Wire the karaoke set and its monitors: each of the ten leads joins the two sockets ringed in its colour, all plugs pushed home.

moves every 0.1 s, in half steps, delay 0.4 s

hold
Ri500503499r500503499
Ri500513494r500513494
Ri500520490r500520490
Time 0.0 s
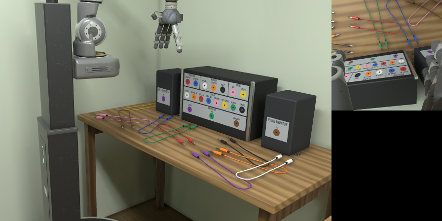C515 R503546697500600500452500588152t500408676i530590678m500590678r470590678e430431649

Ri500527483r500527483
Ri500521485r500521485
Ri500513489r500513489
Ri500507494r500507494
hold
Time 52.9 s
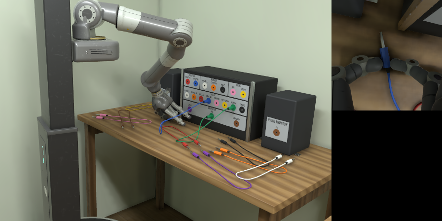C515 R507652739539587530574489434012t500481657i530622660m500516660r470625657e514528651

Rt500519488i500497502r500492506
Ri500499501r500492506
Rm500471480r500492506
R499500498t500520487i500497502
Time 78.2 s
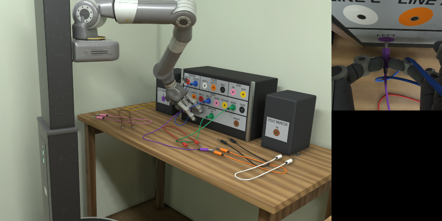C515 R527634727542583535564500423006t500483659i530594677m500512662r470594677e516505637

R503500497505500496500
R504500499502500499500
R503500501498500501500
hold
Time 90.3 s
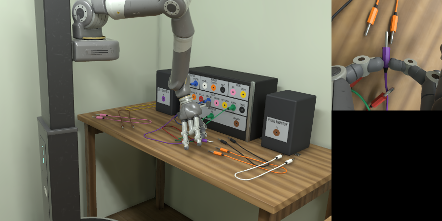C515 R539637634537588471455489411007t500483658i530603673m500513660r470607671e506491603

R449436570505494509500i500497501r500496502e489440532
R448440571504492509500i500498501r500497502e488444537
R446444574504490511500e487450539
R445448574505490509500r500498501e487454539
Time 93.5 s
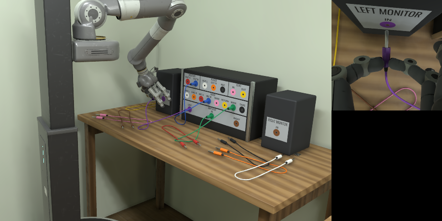C515 R485629764535588532568499426007t500483658i530594677m500513661r470594677e506500686

Rt500514491i500494502m500479488r500494502
Rt500510494i500496502m500484491r500496502
Ri500500501m500483490r500501500
R500500500499502503500i500503499r500503499
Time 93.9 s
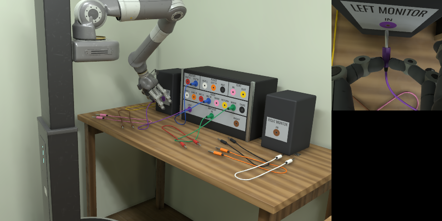C515 R486630764535588532568500426007t500483658i530594677m500513661r470594677e506502686

R501502502494504507500
R501504504491506510500i500503498r500503499
R501502504492506512500
R501500504495504508500
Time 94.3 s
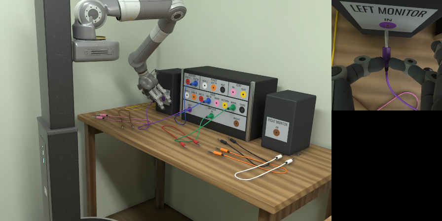C515 R486631764535588532568500426007t500484658i530591678m500514662r470591678e506501686

hold
R500500500498500501500
hold
hold
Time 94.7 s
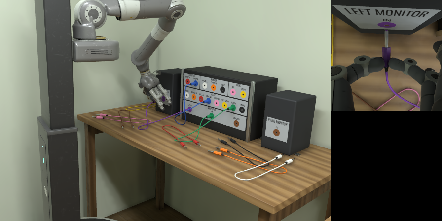C515 R486631764530592526564500423007t500484658i530594677m500514662r470594677e505500687

R503500503500502500500
R507500508
R508500510500502500500
R510500509e500504500
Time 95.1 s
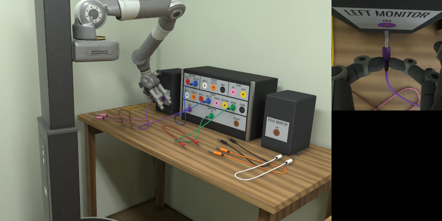C515 R486631764529592524564500423007t500484658i530594676m500514662r470594677e505499687

Re504506494
hold
R500500500
hold
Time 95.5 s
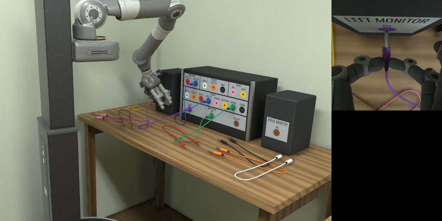C515 R488631766530592524563500422007t500484658i530594676m500514662r470594677e505500688

hold
R503494501
R503488503501500497500
R503492503505500492500
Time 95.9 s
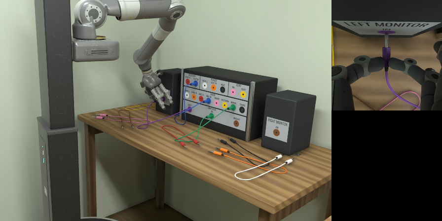C515 R488631766530592524563500422007t500484658i530594676m500514662r470594677e505500688

R503498503512500487500
R507500506511500489500
R510500509506500493500
R510500509t500511494m500481488r500500499
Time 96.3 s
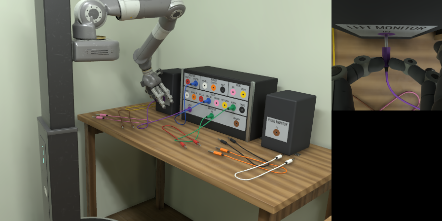C515 R489630767531592525563500422007t500484658i530594676m500513662r470594677e505499688

Rt500513492m500478485
Rt500515491m500475483
Rt500517489m500472480r500501500
Rt500518488m500470477
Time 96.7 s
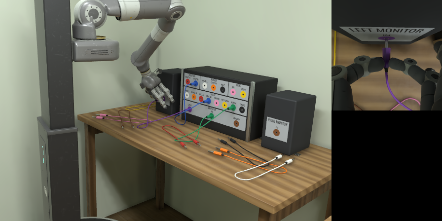C515 R490630768537588530563500422007t500484658i530594676m500514662r470594677e505501688

Rm500471478r500500501
Rm500470477r500499500
Rt500520486m500467474
Rt500514491m500476484
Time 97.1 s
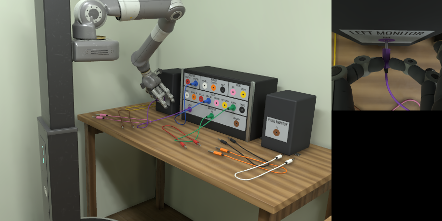C515 R490630769537588531563500422007t500484658i530594676m500514662r470595676e505501688

Rt500505497m500491495r500501500
Rt500499500m500501500
Rt500498500m500502500
Rt500496500m500504500
Rt500497500m500503500
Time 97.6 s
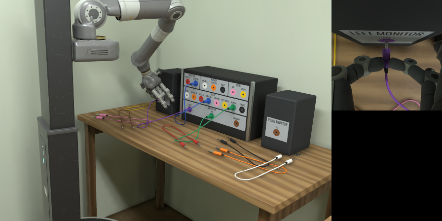C515 R491630769537588531563500422007t500484658i530594676m500514662r470594676e505501688

Rt500499500i500511494r500511494
Ri500520489m500500499r500517491
R497498499t500501500i500520488r500517490
R491492493i500514490r500516489
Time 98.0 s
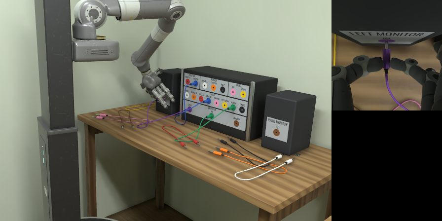C515 R491630769537588531563500422012t500481658i530594676m500516662r470595676e505501688

R484488485501498497500i500511492m500500499r500514490
R476496477504496494500r500510492
R474506476507494491500i500505496r500506495e507518491
R480514480506496493500i500503498
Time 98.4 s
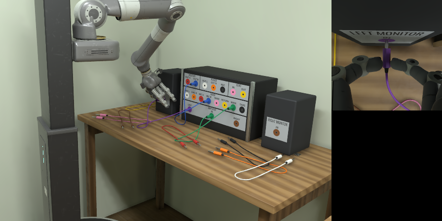C515 R490629768537588531563500422012t500481658i530615664m500516661r470614666e505500688

R487518488503498497500
R494512496
R497506499
hold
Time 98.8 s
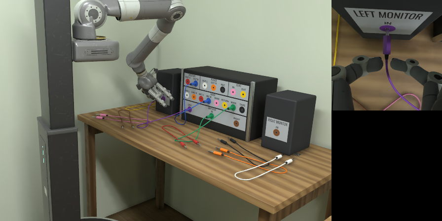C515 R485630763540584535566500425012t500481658i530623658m500516660r470624657e505503687

hold
Rt500504500m500496500
Rt500505500m500495500
Rm500495500
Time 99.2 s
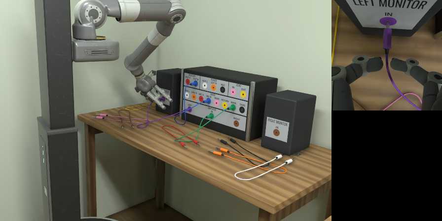C515 R484632763541584536566500425012t500481658i530624657m500516660r470625657e505505687

Rt500504500m500495500
Rt500504500m500495500
Rt500504500m500495500
Rt500504500m500495500
R507500506t500505500m500494499
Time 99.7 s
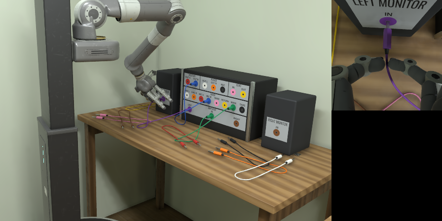C515 R484632763541584536566500425004t500485658i530624657m500512660r470625657e505505687

R515498511t500504497m500492495r500499501
R521498516t500512492i500497503m500480486r500495504
R524498519t500519486i500493506m500470476r500493506
R528498524t500521485i500492506m500467473r500492506
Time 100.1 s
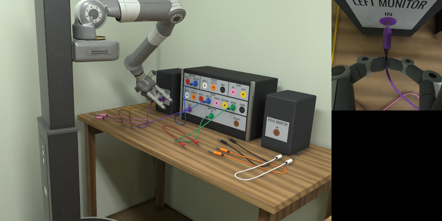C515 R484632763541584536566500425000t500488659i530624657m500509661r470625657e505505687

R528498524i500492506r500492506
R521498516i500492506m500467474r500492506
Ri500492505r500492505
Ri500492505r500492505
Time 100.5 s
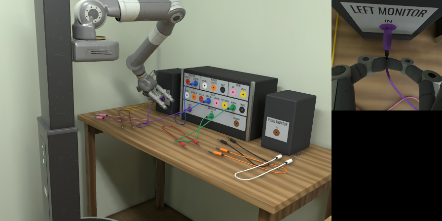C515 R487632766540584536566500425000t500489658i530620661m500508661r470619662e505504688

Ri500492505r500492505
R517498511t500519486i500493504m500468475r500493504
R508498505t500512490i500501499m500477482r500501499
R500500500t500498497i500513491m500497494r500514491e500506500
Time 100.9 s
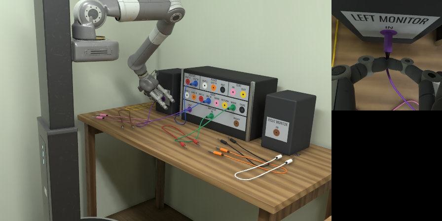C515 R488632767540585536566500425000t500490658i530609669m500508661r470609669e505504688

R500500500t500488500i500516489m500511499r500519487e500506500
R497498499t500487501i500515489m500514500r500517487e501502497
R482484485t500488502i500510492m500515502r500509492
R467470470500502500500t500494501i500506495m500507501
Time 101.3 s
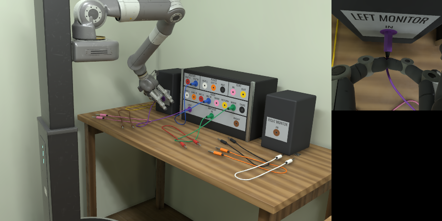C515 R487632766540584536566500425000t500489658i530605671m500508661r470605671e505504688

R461454448498510501500t500498500m500501500
R463446430497516503500e501454485
R478446419495522504500e504448475
R496448410493528505500e504444466
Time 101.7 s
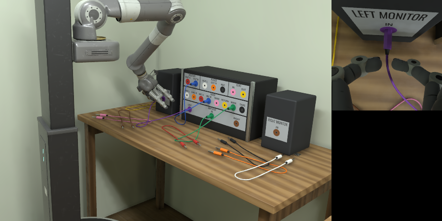C515 R485629764541584536566500425022t500477658i530622659m500522660r470623658e505502687

R512454406492530507500e505442456
R525460407494532507500e506442447
R536464408494532507500e504444437
R542468407494532507500e503448428
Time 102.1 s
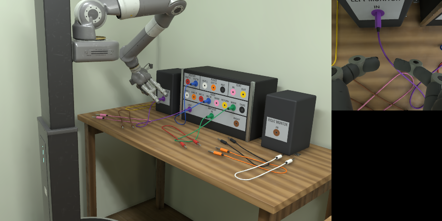C515 R478618748543586528555500416023t500476658i530624657m500522660r470624657e506490682

R547472410493530505500e502450425
R552474412495528504500e499454417
R555478413495526504500e497456412
R559480414497524503500e490458412
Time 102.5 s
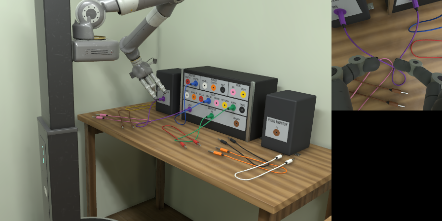C515 R483610730544588516537499407023t500476658i530624657m500522660r470624657e507480671

R562482415497522503500e484462412
R565482416496520501500e480466413
R568484419497516499500e478470419
R570488420497512499500e476474424
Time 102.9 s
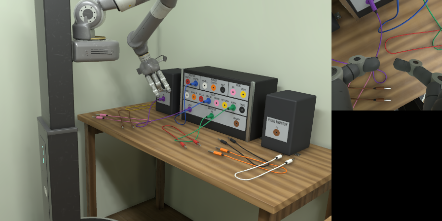C515 R495604710543590504516497401023t500476658i530624657m500522660r470624657e507470652

R571492422497510499500e475480428
R572494424497508497500e475486434
R575496427e475492439
R576500429499500496500e478496440
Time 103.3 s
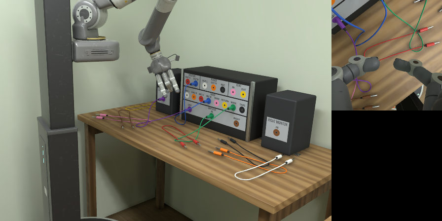C515 R509600691541591496501496400023t500476658i530624657m500522660r470624657e503462632

R578504428498498494500e481504445
R581508431498496494500e485510450
R582512435498492494500e489516453
R584516439499488496500e491522454
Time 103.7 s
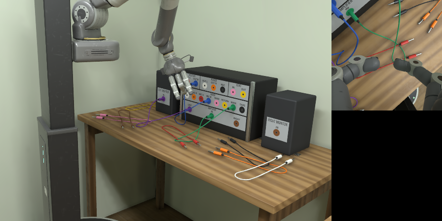C515 R525599674542590492495494400023t500476658i530624657m500522660r470624657e497459617

R583524443499482496500e495528459
R587530448498478494500e501536463
R587536452499476496500e508544469
R586542457499472496500e512548476
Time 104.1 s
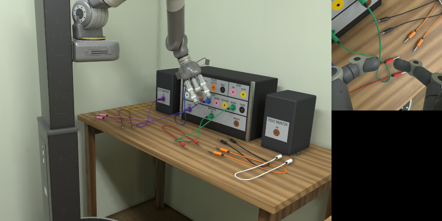C515 R544600658546589493499492400023t500476658i530624657m500522660r470624657e494461605

R584546458499470496500e515550484
R583550458499470496500
R581552455499472496500
R578552452500474496500
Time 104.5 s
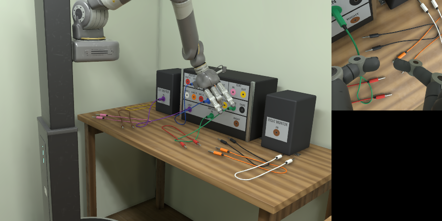C515 R563607646548588499515491402023t500476658i530624657m500522660r470624657e494468598

R573550445500478494500
R568546436500482494500
R563542429500488494500
R559538424501492491500
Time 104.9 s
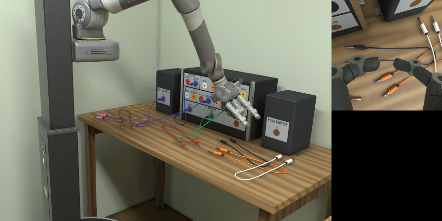C515 R584619635549587510539489408023t500476658i530624657m500522660r470624657e501481599

R553534420501498491500
R546530419502502493500
R534522438502504493500
R523514459
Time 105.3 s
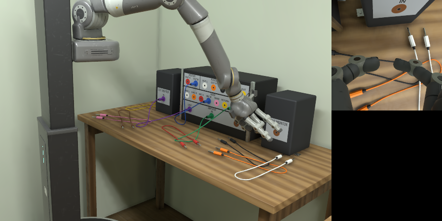C515 R599629620551584516549487414023t500476658i530624657m500522660r470624657e505494601

R511504479
R502500495501502497500
hold
hold
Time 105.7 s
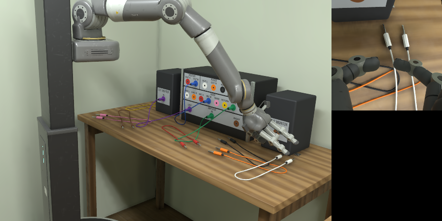C515 R608635605555582517549486414023t500476658i530624657m500522660r470624657e506503600

R501500502
hold
R501500502
hold
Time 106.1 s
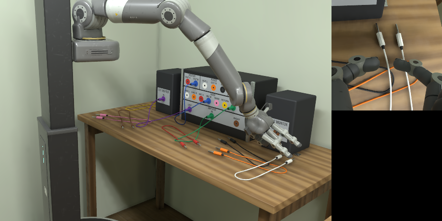C515 R609635602556581517548485413023t500476658i530624657m500522660r470624657e505506598

hold
R514514510499498498500
R528528517500494496500
R537542525500492496500
R543546524500492494500
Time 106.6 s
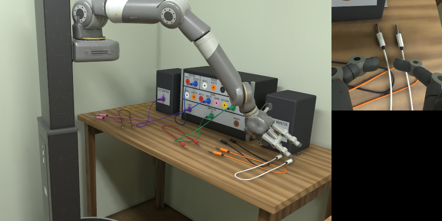C515 R609635602556581517548485413023t500476658i530624657m500522660r470624657e505506598

R534546523500494496500
R525542514500496496500
R514532508
R503524503
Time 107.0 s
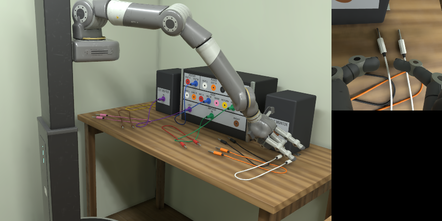C515 R616642607557579520551484416023t500476658i530624657m500522660r470624657e508520605

R500512500
Rt500500501
hold
hold
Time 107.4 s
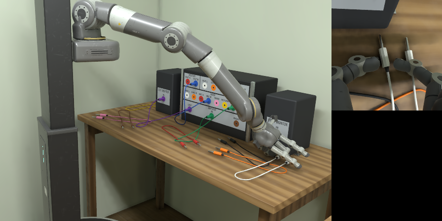C515 R621650609558578522554484417023t500476658i530624657m500522660r470624657e508530609

Rt500504501m500495500
hold
Rm500495500
R500506500t500503501m500495500
Rm500495500
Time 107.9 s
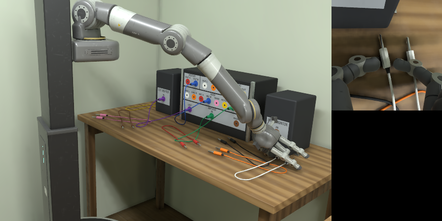C515 R621651610559578522553484417022t500476657i530624657m500522660r470624657e508532609

Rt500498501m500499500
Rt500505497i500497503m500489493r500498502
Rt500512493i500494505m500478486r500496504
Rt500518489i500493506m500472480r500493506
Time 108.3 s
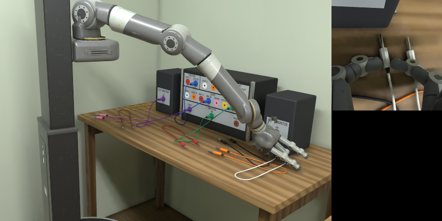C515 R621651610559578522553484417012t500481657i530624657m500516660r470624657e508532609

Ri500492506r500492506
Rt500520488i500492506m500471481r500492506
Ri500492506r500492506
Ri500492505m500471480r500492505
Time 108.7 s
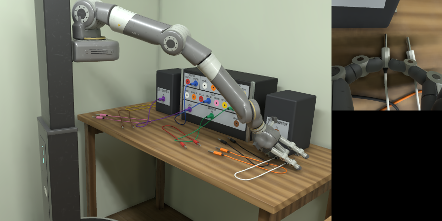C515 R621651610559578522553483417008t500481657i530620661m500512658r470622659e508532610

Ri500492505r500492505
Rt500520487i500492505r500492505
R496494500i500492505r500492505
R489472498i500493504r500492505
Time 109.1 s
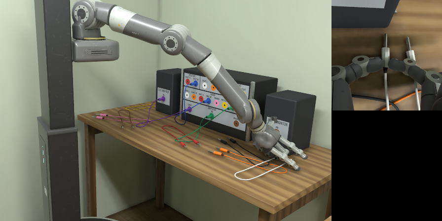C515 R621651610559578522553483417007t500482657i530611668m500512659r470612667e508532609

R474448499503496501500i500496502r500492505
R455428506501494504500t500518488i500498501m500473481r500491504
R439428521500490506500t500520487i500498501m500471479
R431434532501486508500r500495502
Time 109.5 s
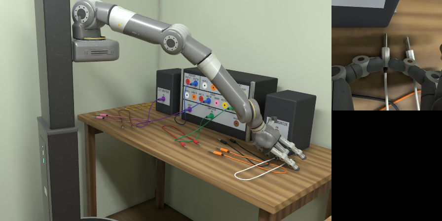C515 R620650609559578521553483417007t500482657i530602673m500512660r470607670e508530609

R425442539501486508500
R420448543501486508500e479412484
R418454548502484510500
R420458554502484510500
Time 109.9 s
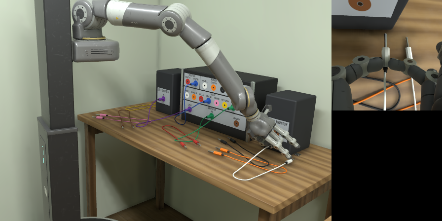C515 R612637611557579524557484419007t500482658i530598675m500512660r470596675e505510599

R420462555501484508500
R420464555501486508500
R422464559502486510500
R423466563502486510500
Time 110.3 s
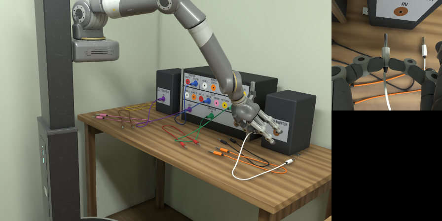C515 R594625621549582530566487426007t500482658i530597676m500513660r470594676e500490594

R424466565501486508500
R426464564501488508500
R429462567501490508500
R432462570503490507500
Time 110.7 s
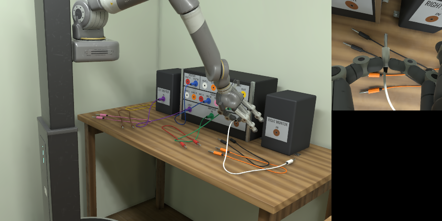C515 R575616635540584535575492434007t500482658i530597676m500513660r470594676e494474594

R433462572502490506500
R437460571502492506500
R439460572503494507500t500519487i500499500m500473481
R441460577505496507500m500472481
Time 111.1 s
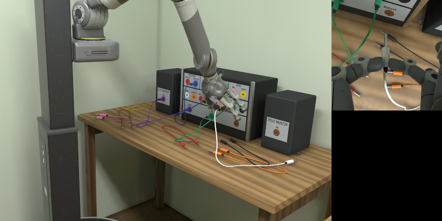C515 R559608650533586538580496440007t500482658i530597676m500513660r470594676e490463597

R446458578504496505500t500516489i500498501m500476485r500498501
R447458575504498505500t500513491i500495502m500481489r500494503
R448458577506500504500t500510493m500486492r500495502
R449458581506500504500i500498501m500487493r500499500
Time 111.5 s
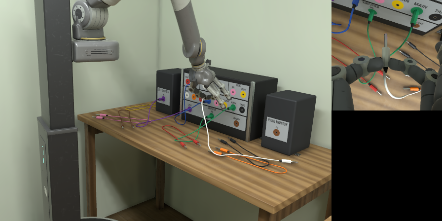C515 R545599666528587541583500444007t500482658i530596676m500513660r470594676e487454602

R451460580508502504500m500485492r500502499
R450464583508504504500i500501499m500485491r500504499e501506491
R452470582510506505500t500509495i500501499m500486492r500503499
R452476584512510504500i500502499
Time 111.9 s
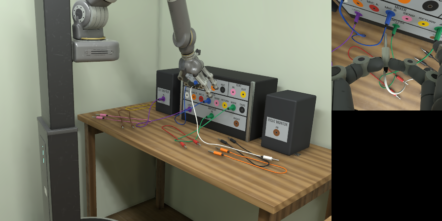C515 R534590681525586544583504445007t500482658i530592678m500513660r470590678e484449606

R455492574512514504500
R459510560514516503500r500501499
R466532547516518503500t500510494m500484490e555618464
R476556533516522503500t500509495m500486491e555628481
